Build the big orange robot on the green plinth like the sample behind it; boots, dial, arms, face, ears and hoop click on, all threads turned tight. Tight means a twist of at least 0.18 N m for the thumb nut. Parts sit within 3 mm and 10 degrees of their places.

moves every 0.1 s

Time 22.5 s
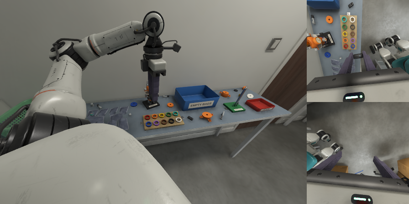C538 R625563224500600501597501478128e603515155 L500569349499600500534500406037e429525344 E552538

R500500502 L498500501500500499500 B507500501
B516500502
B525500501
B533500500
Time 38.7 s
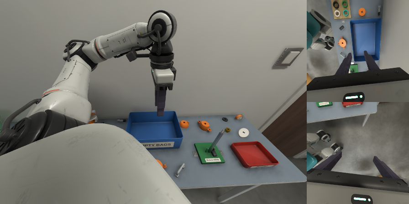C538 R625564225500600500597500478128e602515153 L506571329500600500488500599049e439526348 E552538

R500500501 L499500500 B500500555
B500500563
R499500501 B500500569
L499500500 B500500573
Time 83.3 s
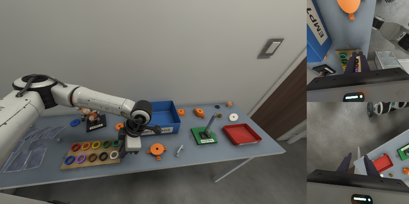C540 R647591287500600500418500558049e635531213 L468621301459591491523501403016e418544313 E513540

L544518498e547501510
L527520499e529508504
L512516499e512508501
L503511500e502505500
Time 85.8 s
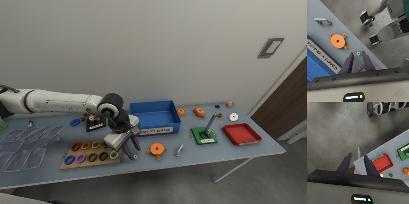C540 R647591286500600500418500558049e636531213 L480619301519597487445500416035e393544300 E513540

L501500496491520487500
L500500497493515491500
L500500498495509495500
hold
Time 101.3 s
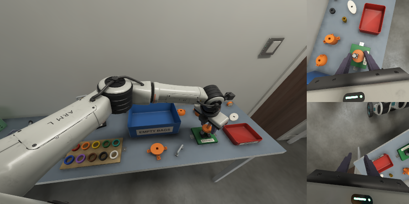C540 R647590286500600500418500558049e635531213 L573615333535592519548500412050e475542308 E513540

L500511500
hold
hold
hold
L499502500499500500513
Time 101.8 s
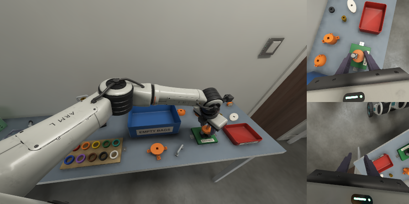C540 R647590286500600500418500558049e636531213 L573617333536591519548500412051e476544308 E513540

hold
hold
hold
hold
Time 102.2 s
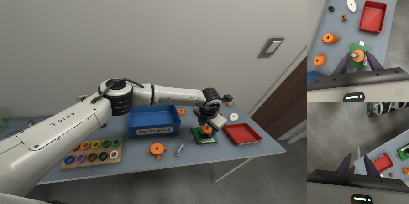C540 R647590286500600500418500558049e635531213 L573617333536592519548499412064e475544308 E513540

hold
L500491500
L500477500501500500500
L497460500
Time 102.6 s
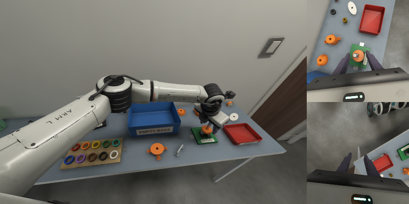C540 R647590286500600500418500558049e635531213 L572611333536591519548500412064e475542308 E513540

L492446501
L483441502
L471442504499499500500e471464507
L459449505499498500500e461467508
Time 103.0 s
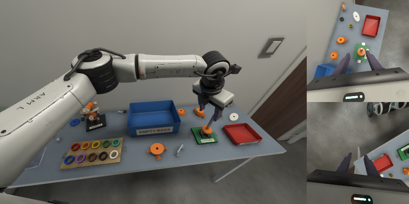C540 R647590286500600500418500558049e635530213 L563586334536591520549500413064e466528311 E513540

L448459506500497500500e451477509
L440471507500497501500e445487508
L435482508499497501500e440492504
L433490508499497500500e438497500
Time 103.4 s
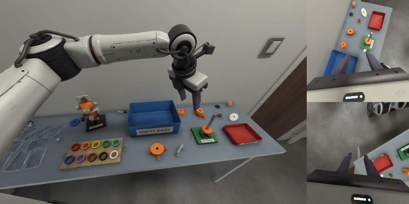C540 R647590286500600500418500558049e635530213 L537574337535591522553500415064e442520314 E513540

L432494508499496500500e437500495
L431496508499496501500
L431497509499497501500
L431497509500497501500
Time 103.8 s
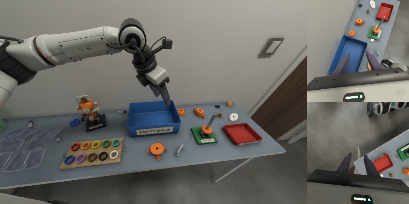C540 R647590286500600500418500558049e635531213 L507572341534591523557499418064e415522310 E513540

L431497508500497501500
L431496508499496501510
L431497508499496501500e452508468
L432497509499497501500e457508466
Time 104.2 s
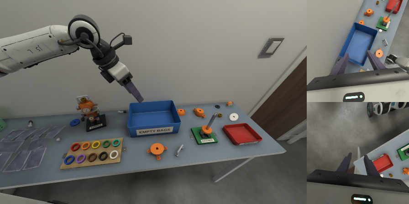C540 R647590286500600500418500558049e635531213 L478570344533591525561500421074e392526297 E513540

L432496508499497501500e462509465
L431496508500496501500
L432496509500496501500
L432496508499497501500
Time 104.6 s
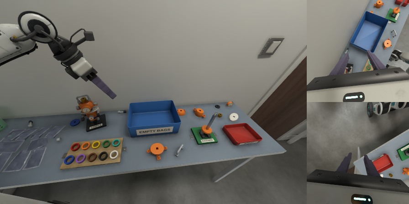C540 R647590286500600500418500558049e636531213 L448568348531591526565500424074e377531282 E513540

L432496508500497501500
L432496509500496501500
L433495509500496500500
L433497508500496500500
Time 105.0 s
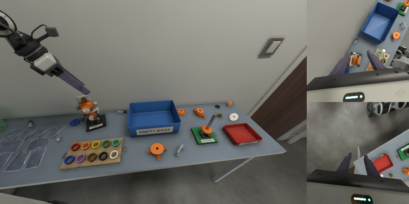C540 R647590286500600500418500558049e635531213 L418566351531591528569499428074e370534270 E513540

L432501508500496501500
L434508508500497501500
L437519508500497501500
L445533507500497501500
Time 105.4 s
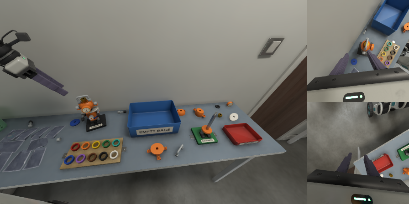C540 R647590286500600500418500558049e635531213 L390571354529591529572499431074e368537265 E513540

L455547506500497501500
L468558505
L481564503
L491566501501499501500
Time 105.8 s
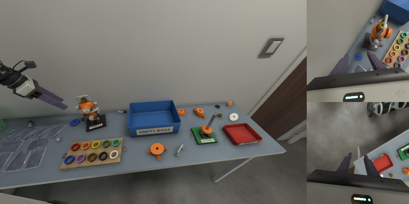C540 R647590286500600500418500558049e635531213 L378597355528591529573499432074e367539261 E513540

L497564501
L500556500
L501543500
L500526500
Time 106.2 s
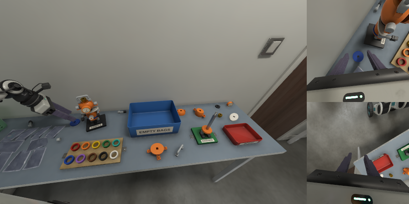C540 R647590286500600500418500558049e635531213 L377619355528591530574500433074e367541262 E513540

L500511500
hold
hold
hold
L499511501500501500500
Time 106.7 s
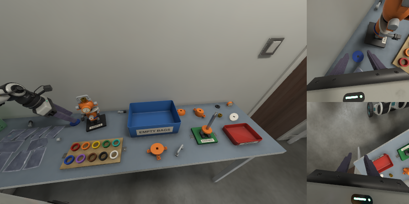C540 R647590286500600500418500558049e635531213 L377620355527591530574500433074e367541262 E513540

L497522501
L498524500500501500500
L499519500
L500511500
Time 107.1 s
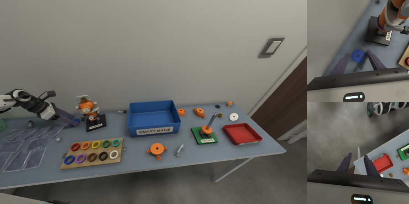C540 R647590286500600500418500558049e635531213 L377629356528591530573500432074e368543265 E513540

hold
hold
L500499500500500500469
hold
hold
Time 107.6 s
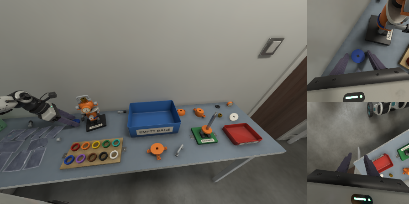C540 R647590286500600500418500558049e635531213 L377630356528591530573500431074e368543266 E513540

hold
hold
hold
hold
hold
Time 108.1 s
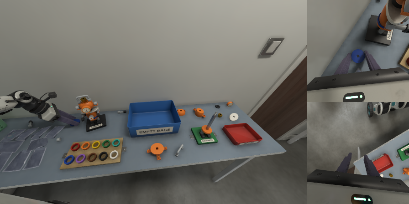C540 R647590286500600500418500558049e635531213 L377630356528591530573500432054e368543266 E513540

L500488500500500500490
L500473500
L500457500
L501445500
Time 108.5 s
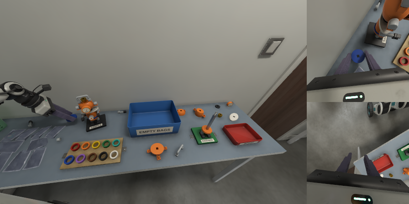C540 R647590286500600500418500558049e635531213 L377616356528591530573500432054e367541263 E513540

L500438500
L500435500
L504434499
L508435499499501500500
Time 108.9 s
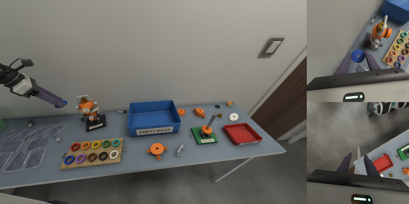C540 R647590286500600500418500558049e636531213 L378588355528591530573500432054e366539261 E513540

L518438498499503500500
L529443497500504500500
L543454495500505500500
L555466493500506500500
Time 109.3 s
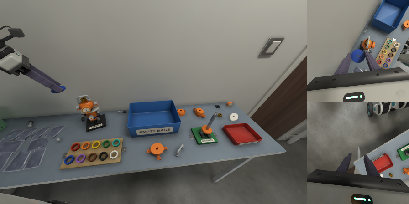C540 R647590286500600500418500558049e635531213 L392565354529591528569500427054e368537267 E513540

L562481492500507500500e505495510
L566493491500507499500e505495510
L567501491499507498500e506496512
L567506491499507499500e507497514
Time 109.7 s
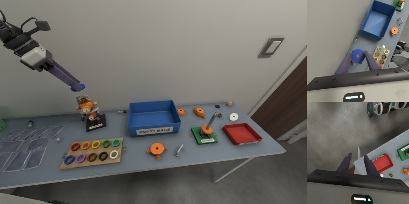C540 R647590286500600500418500558049e635531213 L421562350532592525561500421054e371535272 E513540

L567508492500508499500
L567508491500508499500
L567508491500508499500
L567507491500507499500
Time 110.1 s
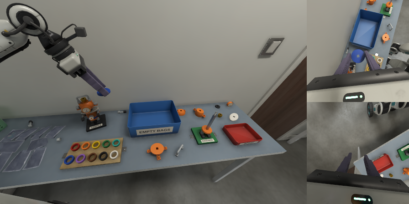C540 R647590286500600500418500558049e635531213 L450566346534592521551500414054e376534282 E513540

L566507491500507499500
L566507491500507499500e528493531
L567507491500508499500
L567506491500508500500
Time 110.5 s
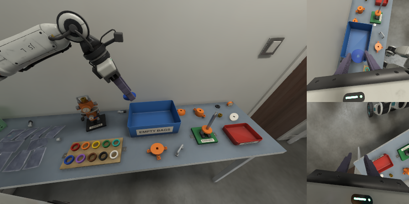C540 R647590286500600500418500558049e635531213 L479568342537592517542500409054e389531296 E513540

L566507491500507500500
L566507491500507499500
L566507492501507499500
L566507492501507499500e550495521
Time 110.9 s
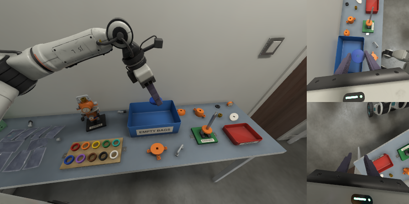C540 R647590286500600500418500558049e635531213 L508572338538592513532500405054e410530309 E513540

L566507491500507499500
L565506491500507499500
L565507492501507499500
L566507492501507499500
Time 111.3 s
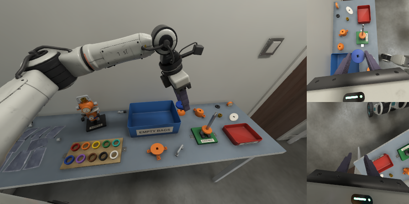C540 R647591286500600500418500558049e635531213 L537575334539592508521499402054e435529315 E513540

L564507492501507499500
L560506493501506499500
L548504495501505499500
L534503497500504499500
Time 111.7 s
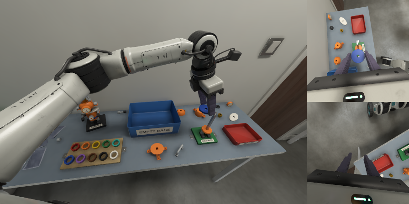C540 R647591286500600500418500558049e635531213 L560578331540592505512500401054e459529313 E513540

L517501499
hold
hold
hold
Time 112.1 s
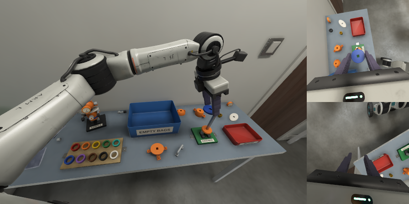C540 R647590286500600500418500558049e635531213 L563578331541591504511499401054e463530312 E513540

hold
hold
L513502502
L526504504500500501500
L526505503
